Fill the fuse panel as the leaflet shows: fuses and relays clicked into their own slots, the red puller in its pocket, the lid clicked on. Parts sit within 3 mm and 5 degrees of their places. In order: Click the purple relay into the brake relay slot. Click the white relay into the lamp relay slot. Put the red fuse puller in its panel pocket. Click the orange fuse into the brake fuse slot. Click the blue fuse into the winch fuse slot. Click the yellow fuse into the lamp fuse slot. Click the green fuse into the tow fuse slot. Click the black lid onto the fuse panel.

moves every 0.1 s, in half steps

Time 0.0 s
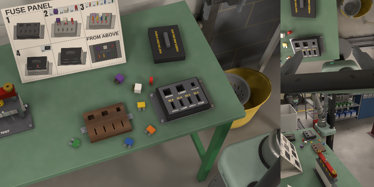C560 R570751479498600501595501531110e638709420

hold
R492504497500502503500
R481510490501506507500
R459522480503512516500
R434534469505520527500
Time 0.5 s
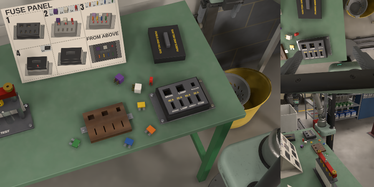C560 R565754477492600502596507526110e638708417

R411544460504528536500
R396552452504532541500
R396552452501530541500
R406546457500526540500
R429534469499520533500
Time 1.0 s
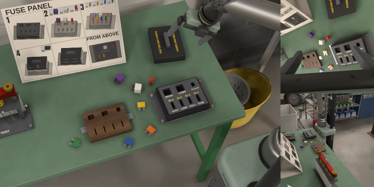C560 R538768464457590511590543499110e635705405

R454520476498512523500
R474510488499506511500
hold
R497500500
R500500500498500501500
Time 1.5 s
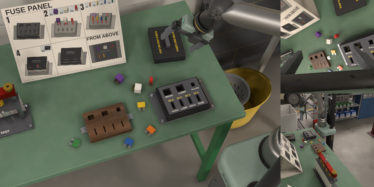C560 R533770462451586512587549495110e636705405

hold
hold
R500506500
R500518500e497518497
R500532500e499536496
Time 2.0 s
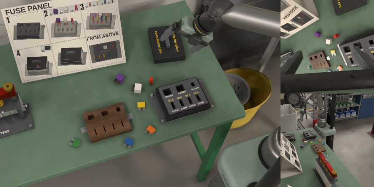C560 R533773462451586512587550495110e636706405

R500536500e500540497
R500526500e500528500
hold
hold
hold
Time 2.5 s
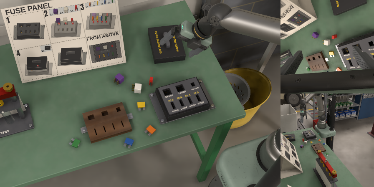C560 R533777462451586512587550495110e636712405

hold
R498502501
R493508501499500498500
R486516499496498498500e431496446
R479516500496496498500e381502407
R469520503493496498500e365516418
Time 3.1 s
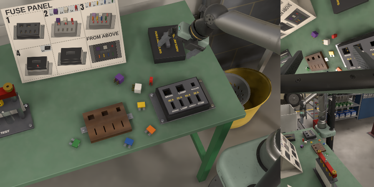C560 R530780462452587509587548495110e621712394

R464526504490496498500e384524457
R464532507490496498500
R454538505487496498460
R431556506478500495460
R410576508468508490460
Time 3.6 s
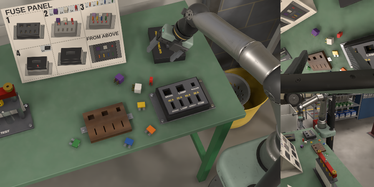C560 R520788463454589499589546493086e591721390

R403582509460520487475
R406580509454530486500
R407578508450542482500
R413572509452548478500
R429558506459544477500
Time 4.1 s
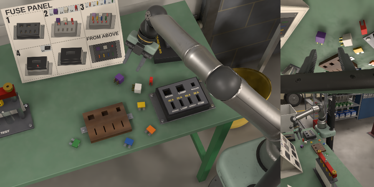C560 R492812466464589470585517450046e561747408

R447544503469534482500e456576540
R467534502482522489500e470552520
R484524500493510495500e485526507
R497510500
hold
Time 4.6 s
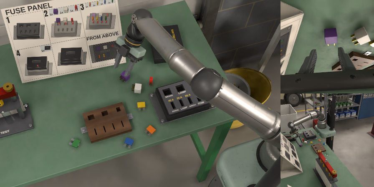C560 R484821467467587463575500434046e554759414

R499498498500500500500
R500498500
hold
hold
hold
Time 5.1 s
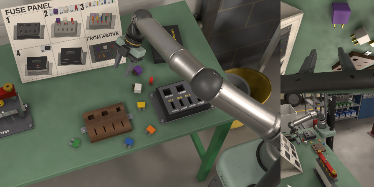C560 R484821466467587463575500434046e554759414

R500484500
R501468502
R511462507498502501500
R523470512497506503500
R546490524494510505500
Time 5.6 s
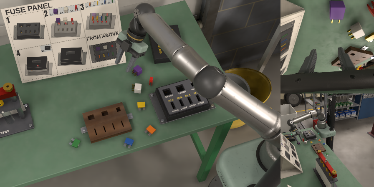C560 R486814468465586462574500432046e556755414

R565512534494510508500
R568522537492512509500
R558522532492510506500
R538524520495506504500
R519522510
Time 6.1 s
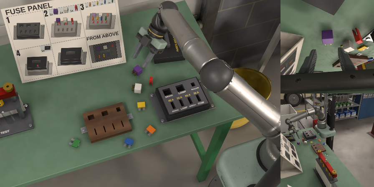C560 R502819476456581461567500426046e560751417

R507514502
hold
hold
hold
R498504501499502498500
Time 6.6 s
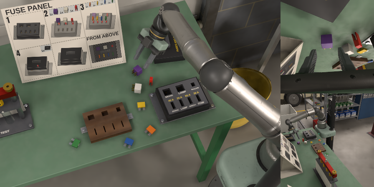C560 R503820476456581461567500426046e560751417

R497512500
R497522497
R496530495
R495536497498502501500
R495534497
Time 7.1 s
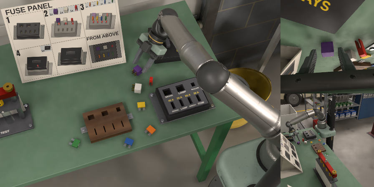C560 R502828475456581460566499425046e558754417

R497524497
R497514497
R499508498
hold
hold
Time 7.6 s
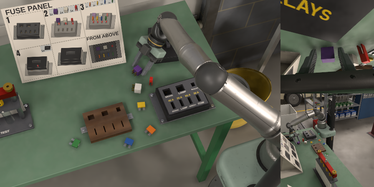C560 R501831475456580461566500425046e557756417

R500500500500502500471
hold
hold
hold
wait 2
R500484500
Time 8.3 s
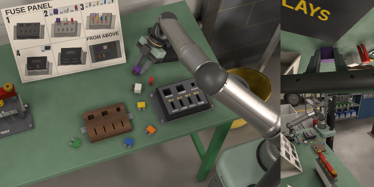C560 R501831475455580461565499424027e557755417

R500466500
R503446497497506497500
R506434495492516494500
R511444488482534489500
R516464481471550485500
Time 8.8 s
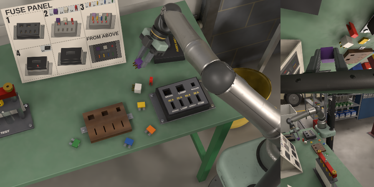C560 R502817474454580462554491416027e560749414

R520480475462564480500
R524488472455574475500e518470469
R524490469451578473500e520470468
R525492471450578475500e520472468
R525492471447576474500
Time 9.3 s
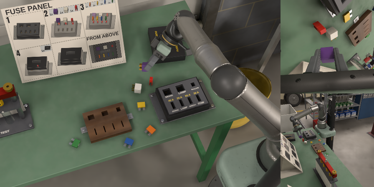C560 R509813465444575464477445420027e565741405

R525490471445576476500
R527490469444576477500
R527490469441574477500
R525490471439572478500
R525492471439572478500
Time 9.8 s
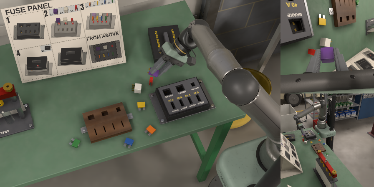C560 R516811458436570467431429484027e572734396

R525492471438570479500
R525490471435568479500
R525490471433568480500
R527490469432566482500
R526490472433562483500
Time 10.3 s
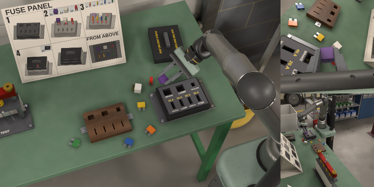C560 R524808449427562470441466573027e580727390

R522494476439556484500
R517506480450544487500
R511516485464530491500
R506524492480518496500
R503526497493508498500
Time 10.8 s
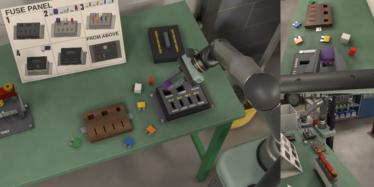C560 R527811445424559473466499594027e584725387

R503516500
hold
R500500500
hold
R499502498
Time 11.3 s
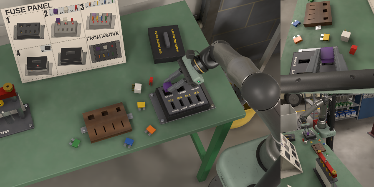C560 R527813445424559473467500594027e582726388

R499508498
R499516498
R499518498
R500518500
R500518500
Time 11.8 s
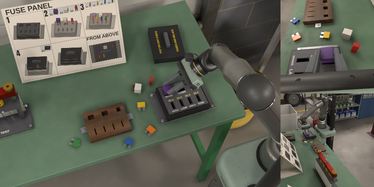C560 R527817445424558473466500594027e580728389

R501520502
R501522502
R500526503
R498526501
hold
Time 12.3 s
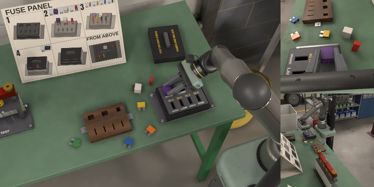C560 R527819445423557472466500594027e577729390

R498508501
R498498501
R500496500
hold
hold
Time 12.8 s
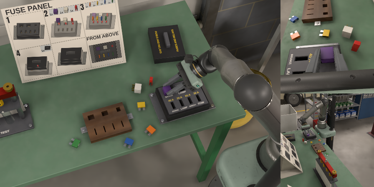C560 R527819445424559473467500594027e578729389

R501496502498500501514
hold
R500500500500500500500
hold
hold
hold
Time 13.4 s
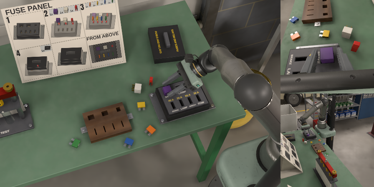C560 R527818445424559473467500594041e578729389

R500484500
R500466500
R498446501508496501500
R491438502521488503500e553468482
R487454503538476507500
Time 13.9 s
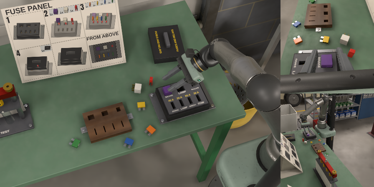C560 R526808445424560474463493593041e587723386

R480482507553466510500
R474502509569456510500
R472510511579448509505
R471512509582442509500
R471512509582440507500
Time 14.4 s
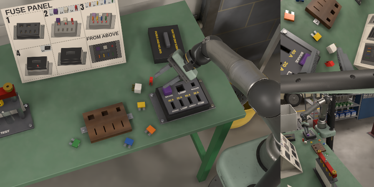C560 R520807447428567483434440545041e585725381

R469514510579440504500
R471514509578438502500
R471514512578436499500
R472512511577436498500
R471512509574434495500
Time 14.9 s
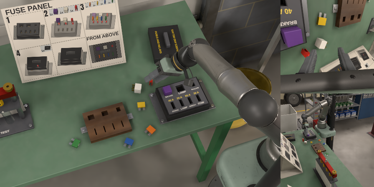C560 R511811450434575495435439454046e579729376

R471512509574432492500
R471512509570434490500
R475514508565438490500e476524481
R480520507550448491500
R485526505535464491500
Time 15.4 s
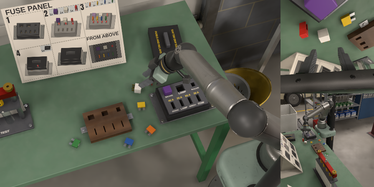C560 R505814452440580505474486404046e573735372

R493530504519480494500
R497528503509492498500
R500518503503498500500
hold
hold
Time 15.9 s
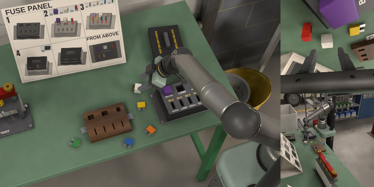C560 R503821453442581508487500401046e570738372

hold
R499504498
R499510498
R497522500
R496530501
R496534501500498500500
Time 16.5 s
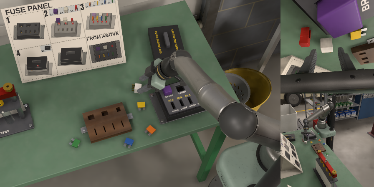C560 R503824453442581507487500401046e568739372

R497534500
R497526500
R497514500
R498506501
hold
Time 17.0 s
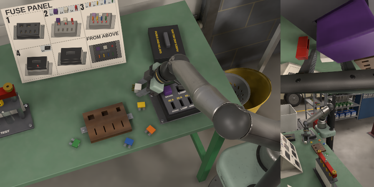C560 R502831453442581507488500401046e565742373

hold
R500500500500500500471
hold
hold
hold
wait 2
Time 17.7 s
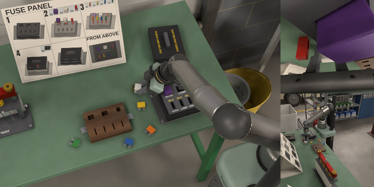C560 R502831453442581507488500401027e565742373

R500484500
R503462500
R504432499496506501500
R507412499487514503500
R519418497471528506500
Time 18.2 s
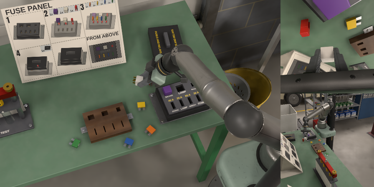C560 R503817453441580507483495402027e571736372

R529440497457542508500
R537466497442556510500
R543486495433566510500
R546494495427570510500
R547494494424570507500
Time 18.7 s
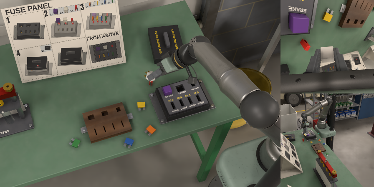C560 R515808452434575496437441450027e581728376

R549494495422568504500
R549496495420566502500e518486524
R547496497418564499500
R547494497418562496500
R549494495418560493500
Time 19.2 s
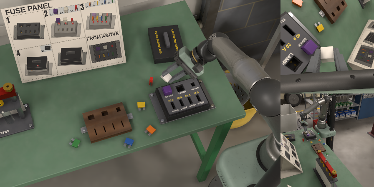C560 R528806450428567483434439544027e587724382

R547494494417558492500
R546494495418556491500
R544498496424550488500
R533514496438538489500
R521530497457526492500
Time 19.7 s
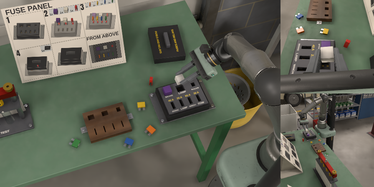C560 R539808449424559474463493593027e590721389

R512534498476514497500
R506530500492506499500
R501520502
R500506500
hold
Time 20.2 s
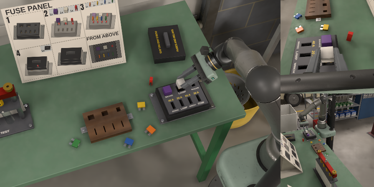C560 R540813449423558473467500594027e585724393

hold
R500510500
R500518500499498498500
R500520500
R501518502
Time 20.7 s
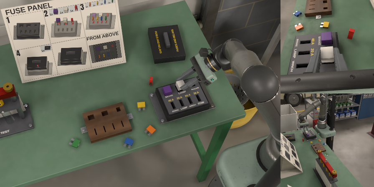C560 R540816449424559472466501594027e583726394

R502518499
R500520500
R500522500
R500524500
R499522498502500496500
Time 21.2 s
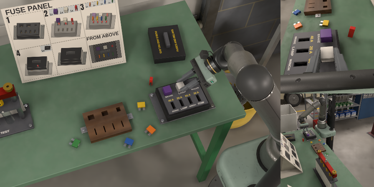C560 R540819449423557472466500594027e580728396

hold
R499508498
R500498500
R500496500
hold
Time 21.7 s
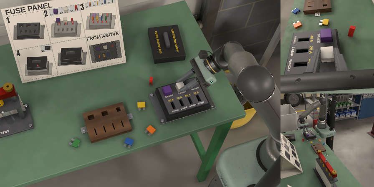C560 R540819449424559473467501594027e580727395

hold
R502496499500500500514
hold
hold
hold
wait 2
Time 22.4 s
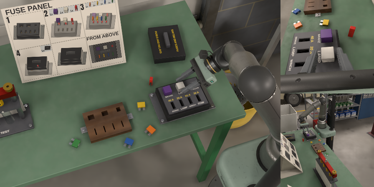C560 R540818449424559473467500594041e581727395

R498486501
R498470501
R493462504500504497500
R479464510501512492493
R459480517500524482500
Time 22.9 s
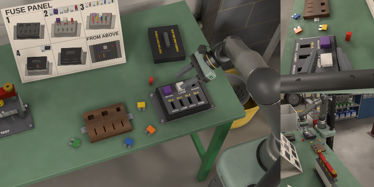C560 R538811450425562476471501596041e586723390

R438498526499534474500
R420510536501546470500
R415512539504554471500
R425510532506550476500e437560433
R443510525504540483500
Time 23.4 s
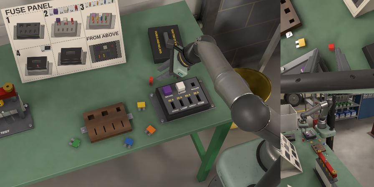C560 R518813459439579505512503599034e573734373

R465514517502524490500
R484518509502512496500
R495512504
hold
hold
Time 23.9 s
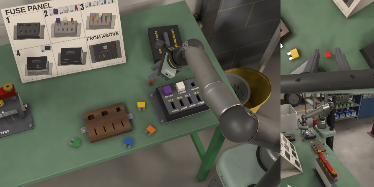C560 R513815461444582513524501597034e568739370

R499508498502490499500
R499516498502480499500
R497522500500482500500
R496528501500490500500
R494534500500494500500
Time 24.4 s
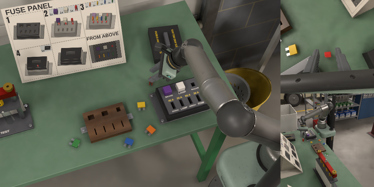C560 R513820461443582507513500599034e566740374

R496534501
R498524501
R497514500
R500506500
hold
